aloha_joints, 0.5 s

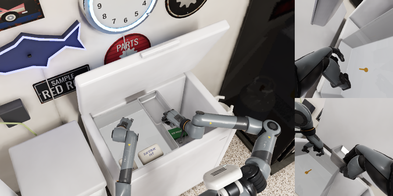R joints 48 73 -42 124 -150 53 -117, 590 -115 295, 51 12 -85, 83 19 52, 0, tips 17 38 122, 24 52 125, 6 50 124, -13 47 121. L joints 42 22 -30 82 38 -58 -14, 720 69 162, 28 4 -96, -65 74 -16, 25, tips 17 -18 108, 27 -75 109, 6 -44 75, -13 -40 67. Torso joints 539. Camera -89 385 1599, 53 -30 -80, -49 -87 0
[0.733, 0.392, -0.529, 1.424, 0.663, -1.005, -0.241, 0.26, 0.017, -0.018, 0.108, 0.027, -0.075, 0.109, 0.006, -0.044, 0.075, -0.013, -0.040, 0.067, 0.830, 1.279, -0.725, 2.168, -2.613, 0.916, -2.046, 0.00, 0.017, 0.038, 0.122, 0.024, 0.052, 0.125, 0.006, 0.050, 0.124, -0.013, 0.047, 0.121, 0.539]

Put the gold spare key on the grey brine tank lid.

[0.818, 0.249, -0.638, 1.003, 0.721, -0.772, -0.419, 0.26, 0.017, -0.018, 0.108, 0.027, -0.075, 0.109, 0.006, -0.044, 0.075, -0.013, -0.040, 0.067, 0.829, 1.279, -0.724, 2.170, -2.616, 0.916, -2.045, 0.00, 0.020, 0.064, 0.110, 0.022, 0.028, 0.111, 0.006, 0.039, 0.117, -0.013, 0.041, 0.118, 0.540]
